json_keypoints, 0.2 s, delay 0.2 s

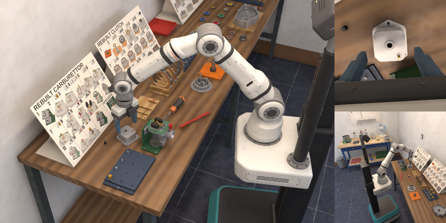R 639 95 924, 0 0 -100, -58 -82 0, 80. Base. Camera 287 1340 2119, 11 -75 -66, -99 -14 0
{"arm": {"points": [638.6, 95.3, 1044.4, 667.9, 135.6, 924.4, 610.3, 54.3, 924.4]}, "base": [0.0, 0.0, 0.000]}

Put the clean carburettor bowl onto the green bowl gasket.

{"arm": {"points": [639.3, 95.5, 1040.1, 669.3, 135.4, 920.1, 610.5, 55.0, 920.1]}, "base": [0.3, 0.0, 0.000]}
